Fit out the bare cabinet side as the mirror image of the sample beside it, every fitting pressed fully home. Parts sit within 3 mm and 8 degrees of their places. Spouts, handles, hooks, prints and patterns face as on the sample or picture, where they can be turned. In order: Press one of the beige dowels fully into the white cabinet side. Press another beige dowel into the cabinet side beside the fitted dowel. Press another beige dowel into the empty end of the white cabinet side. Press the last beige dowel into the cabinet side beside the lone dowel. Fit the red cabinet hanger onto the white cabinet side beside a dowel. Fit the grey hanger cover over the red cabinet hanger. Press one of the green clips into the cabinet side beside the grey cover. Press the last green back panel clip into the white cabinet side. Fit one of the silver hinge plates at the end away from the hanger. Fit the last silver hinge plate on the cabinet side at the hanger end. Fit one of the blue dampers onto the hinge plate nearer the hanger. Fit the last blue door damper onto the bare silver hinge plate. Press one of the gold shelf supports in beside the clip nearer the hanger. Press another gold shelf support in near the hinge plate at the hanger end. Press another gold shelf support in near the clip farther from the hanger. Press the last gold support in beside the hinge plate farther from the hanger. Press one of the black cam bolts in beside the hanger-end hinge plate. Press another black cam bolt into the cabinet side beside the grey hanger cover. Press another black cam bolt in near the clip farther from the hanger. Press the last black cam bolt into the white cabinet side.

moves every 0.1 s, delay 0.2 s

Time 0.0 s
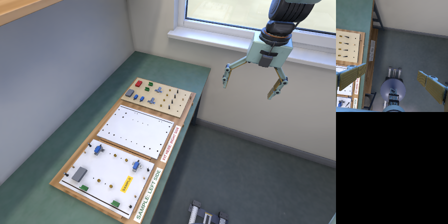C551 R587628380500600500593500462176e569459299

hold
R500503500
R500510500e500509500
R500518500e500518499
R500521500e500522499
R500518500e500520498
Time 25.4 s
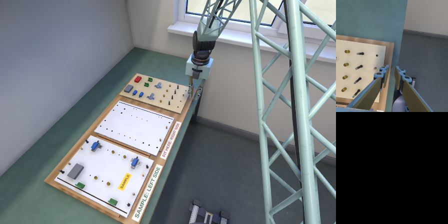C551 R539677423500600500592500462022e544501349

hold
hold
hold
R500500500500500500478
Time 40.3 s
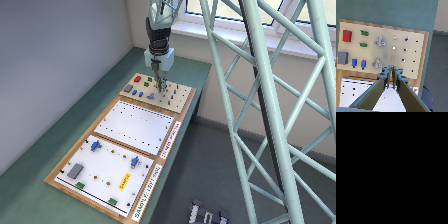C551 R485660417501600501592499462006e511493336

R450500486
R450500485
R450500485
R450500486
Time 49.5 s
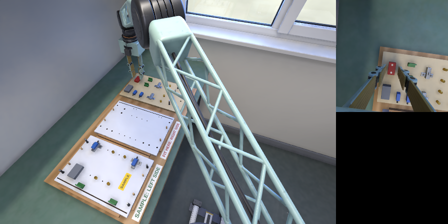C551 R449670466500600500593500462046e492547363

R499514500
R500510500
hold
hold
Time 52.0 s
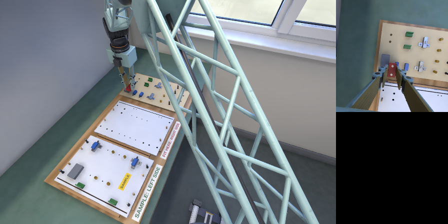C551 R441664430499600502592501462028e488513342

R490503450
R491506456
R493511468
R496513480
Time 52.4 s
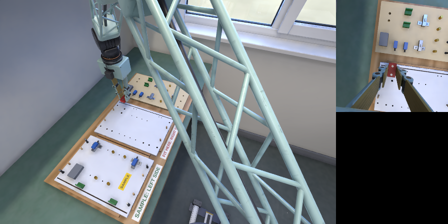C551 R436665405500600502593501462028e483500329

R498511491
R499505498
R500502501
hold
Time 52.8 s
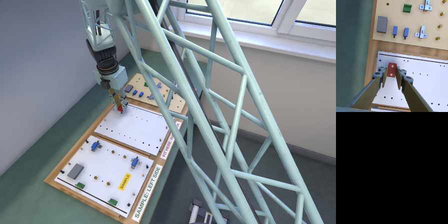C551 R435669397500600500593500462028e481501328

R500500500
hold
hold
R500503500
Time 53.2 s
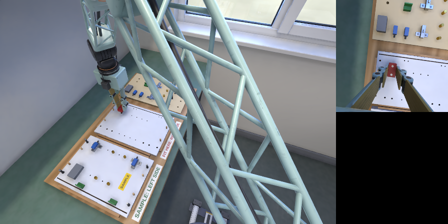C551 R435670397500600500593500462028e481501328

R500506500
R500507500
R500507500
R500509500
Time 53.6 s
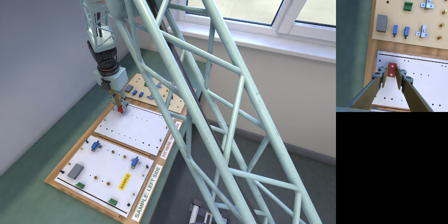C551 R435672397500600500593500462028e480502329

R500511500
R500512500
R500513500
R500516499
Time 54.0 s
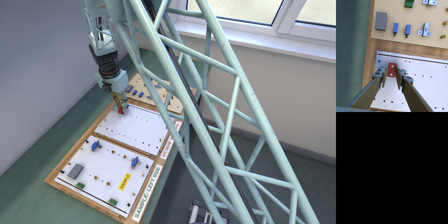C551 R435675397500600500593500462028e480504330

R500518499
R500516499
R500511499
R500506500
R500500500
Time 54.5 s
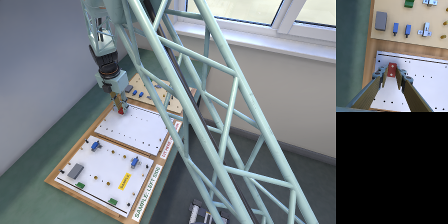C551 R434675398500600500593500462028e479505331

R500499499
hold
R500499500
hold
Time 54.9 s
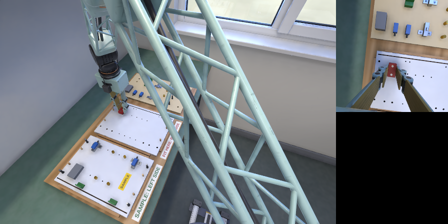C551 R435675397500600500593500462028e480504330

R500499500500500500516
hold
hold
hold
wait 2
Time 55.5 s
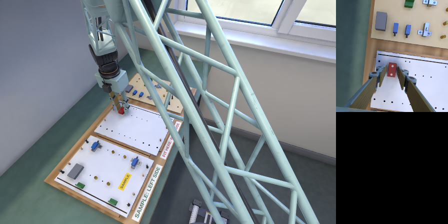C551 R435674397500600500593500462045e480504330

R500499500
R500493500
R500484503
R501476516
R501474531
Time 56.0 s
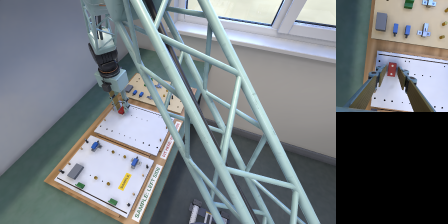C551 R435672397500600500593500462045e480503329

R501481543
R501490551
R502498555
R502503555
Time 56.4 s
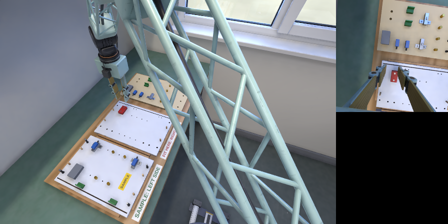C551 R435662412500600500593500462045e483504332

R502507552
R502511546
R501515533
R501517520
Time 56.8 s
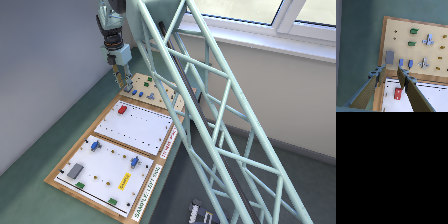C551 R436663435500600498593499462045e485519344

R500513509
R500507503
R500502500
hold
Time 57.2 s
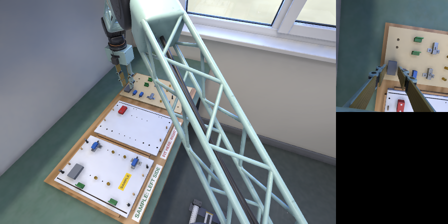C551 R436669442500600499593499462045e485529351

hold
hold
R499503500
R499507500
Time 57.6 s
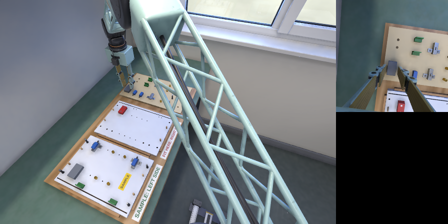C551 R436669442500600500593500462045e485529350

R500511500
R500513500
R500510500
R500506500
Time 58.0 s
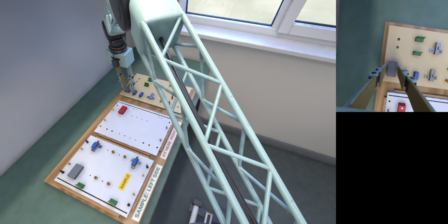C551 R436673442500600500593500462045e484530351

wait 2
R500500500
hold
R500500500500500500460
R500500500500500500460
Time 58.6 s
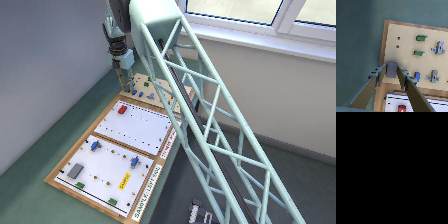C551 R436675442500600500593500462045e484532352

R500500500500500500460
R500500500500500500460
hold
hold
R500499500
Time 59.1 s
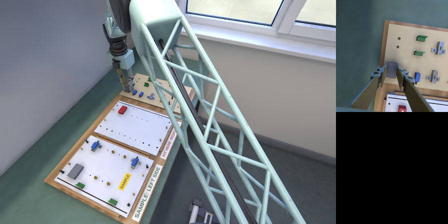C551 R436675442500600500593500462035e484532352

R500493499
R500485496
R500476484
R499473470
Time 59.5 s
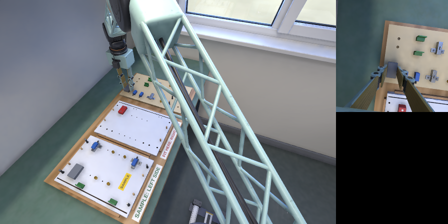C551 R436672442500600500593500462035e484529350

R498477457
R498488450
R499496447
R499499446
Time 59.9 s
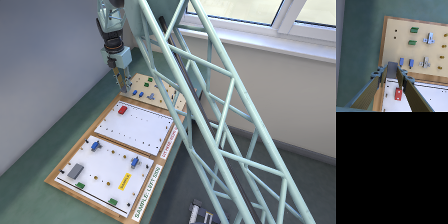C551 R436663428499600502593502462035e485515342

R499503449
R499507455
R499511467
R500513480
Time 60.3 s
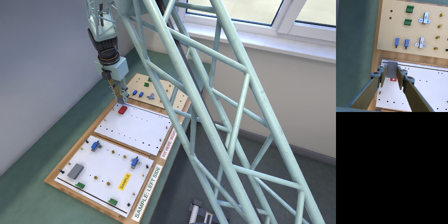C551 R435664403499600502593501462035e483500328

R500510491
R500505498
R500502501
hold
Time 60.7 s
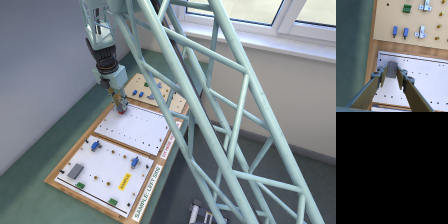C551 R435668397500600500593500462035e481500327

hold
hold
R500504500
R500507500
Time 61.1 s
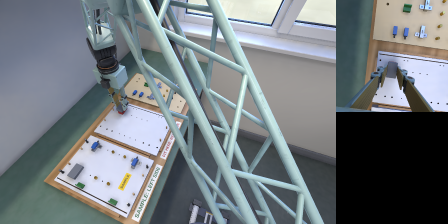C551 R435668397500600500593500462035e481500328

R500508500
R500507500
R500507500
R500508500
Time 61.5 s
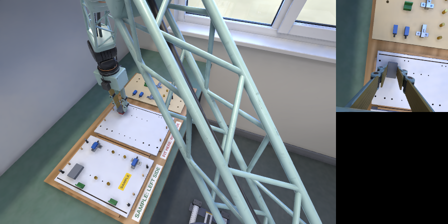C551 R435671397500600500593500462035e481502329

R500508500
R500509500
R500511500
R500516500
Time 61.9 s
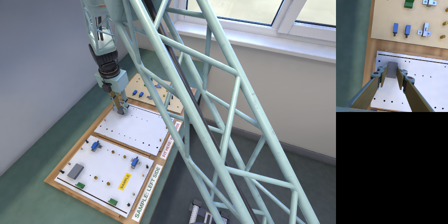C551 R435674397500600500593500462035e480504330

R500519500
R500520500
R500518500
R500513500
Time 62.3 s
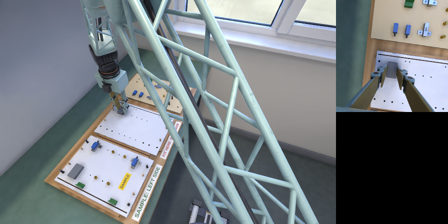C551 R434675398500600500593500462035e479504331

R500508500
R500502500
R500501500
hold
hold
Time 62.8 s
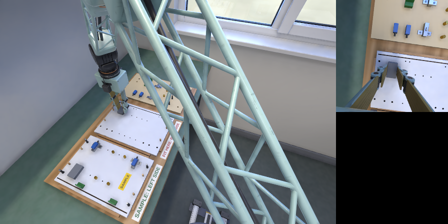C551 R435674397500600500593500462035e480504330

R500501500500500500511
hold
hold
hold
R500496500
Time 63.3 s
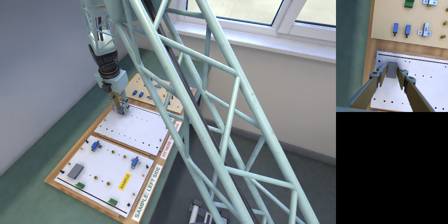C551 R435675397500600500593500462046e480504330

R500490500
R503480505
R508472514
R514473526
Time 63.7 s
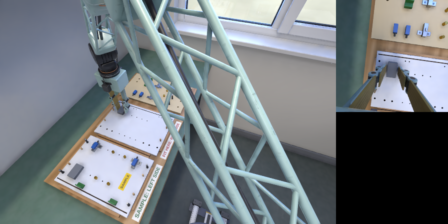C551 R435671397500600500593500462046e481501329

R520483536
R523493544
R525497546
R525500546
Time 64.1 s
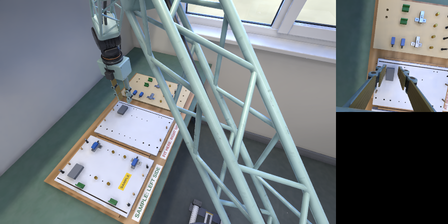C551 R442662410500600500593500462046e489502333

R525501545
R525502546
R525502546
R524505544
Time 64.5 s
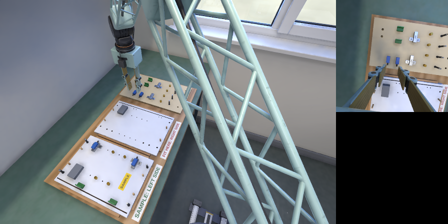C551 R453661430500600498593500462046e496511344

R521509539
R516512530
R509515517
R503514507
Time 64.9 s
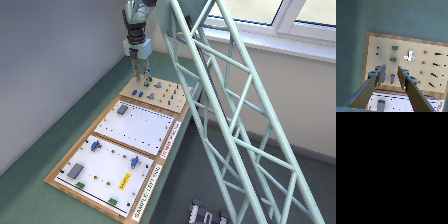C551 R462663447500600498593500462046e500520353

R500509502
R500504499
hold
hold
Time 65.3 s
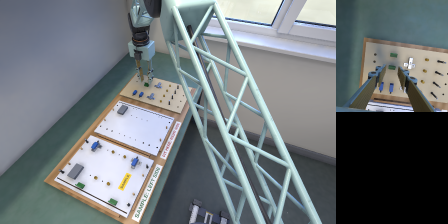C551 R464668451500600499593500462046e501525356

hold
R499504500
R499508500
R500513500
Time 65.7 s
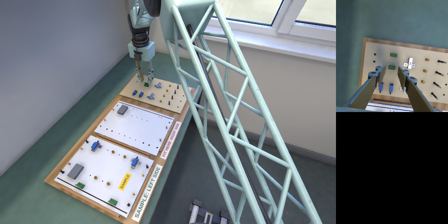C551 R464668451500600500593500462046e501525356

R500515500
R500513500
R500507500
hold
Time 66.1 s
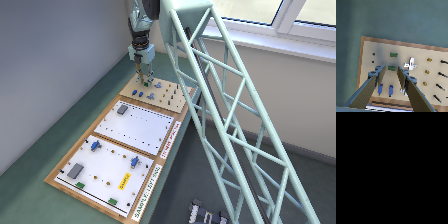C551 R464674451500600500593500462046e500528357

hold
R500500500501500500460
R500500500500500500460
R500500500500500500460
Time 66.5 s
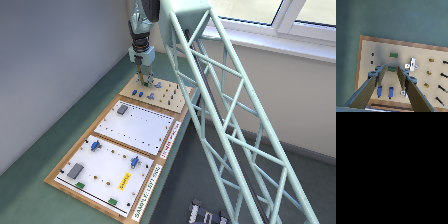C551 R464675451500600500593500462046e500528357

hold
R500500500500500500463
hold
R500500500
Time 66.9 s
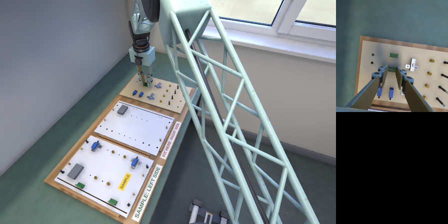C551 R464675451500600500593500462029e500528357

hold
R500496500
R500490500
R498482493
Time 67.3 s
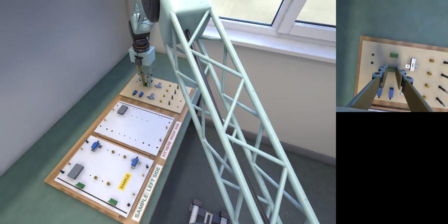C551 R464675451500600500593500462029e500528357

R495477480
R492479466
R489486457
R488494452
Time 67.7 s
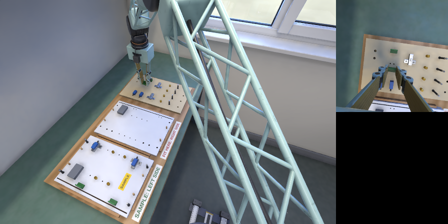C551 R462666443499600501593501462029e500517350

R488497450
R488499451
R488501451
R489504453
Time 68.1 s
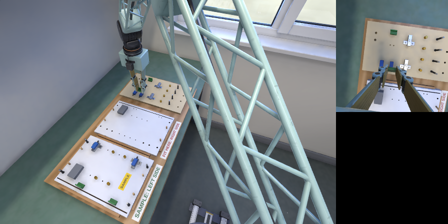C551 R457664424500600502593501462028e497506341

R490506458
R492509467
R494511479
R497511489
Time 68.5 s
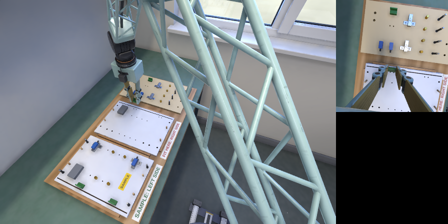C551 R453667405500600502593501462028e493497332

R499508497
R500503500
hold
hold
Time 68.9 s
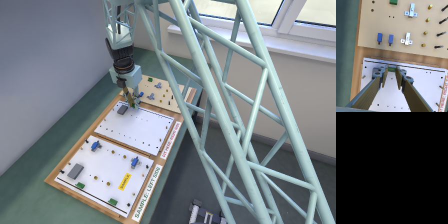C551 R451670400500600500593500462028e490498331

hold
R500503500
R500506500
R500508500
R500507500
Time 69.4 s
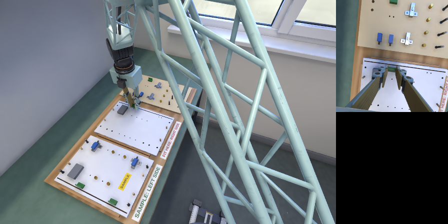C551 R452672400500600500593500462028e490499332

R500508500
R500510500
R500511500
R500513500
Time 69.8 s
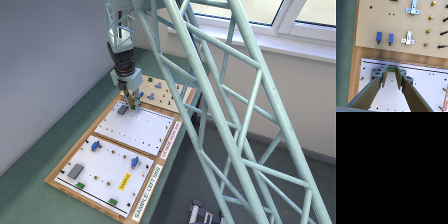C551 R451675401500600500593500462029e490500333

R500516500
R500518499
R500515499
R500511500
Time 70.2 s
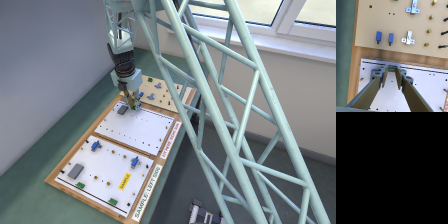C551 R451675401500600500593500462028e489502334

R500506500
R500500500
R500499499
hold
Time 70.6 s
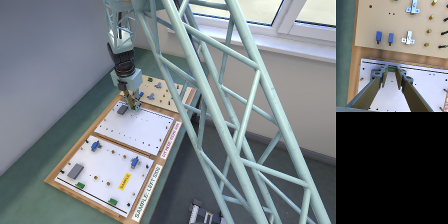C551 R451675401500600500593500462028e489501333

hold
R500500500
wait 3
R500500500500500500510
R500500500500500500509
hold
hold
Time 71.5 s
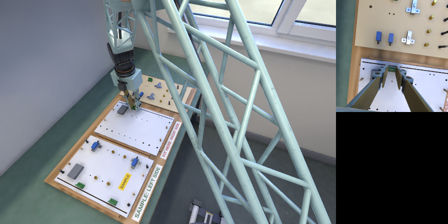C551 R451675401500600500593500462028e489501333

hold
hold
R500497500
R500490500
R502482504
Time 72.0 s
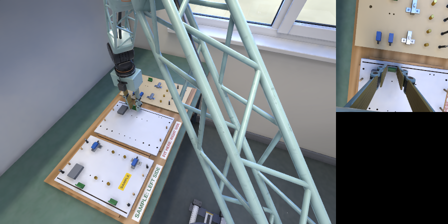C551 R451675401500600500593500462038e489501333

R505475516
R508475530
R512483542
R514493549
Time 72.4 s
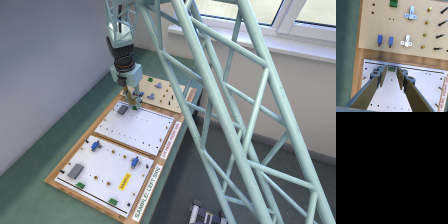C551 R453666405500600501593500462038e493498332

R514499551
R514501550
R515501551
R515501552
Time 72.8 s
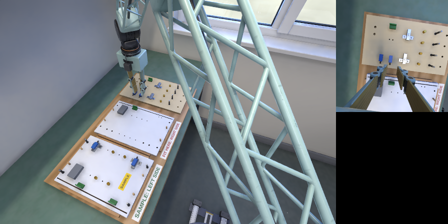C551 R459662426500600499593499462038e498508343

R515502552
R513504550
R513507547
R511510539
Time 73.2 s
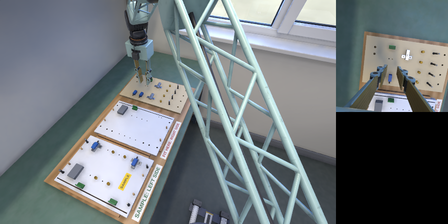C551 R464662446500600498593499462038e501518352

R508513527
R504513515
R501509506
R500505502
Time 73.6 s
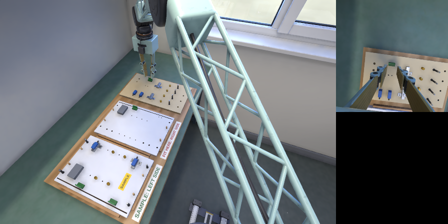C551 R469667463500600498593499462038e504535362

hold
hold
hold
R500504500501500500508
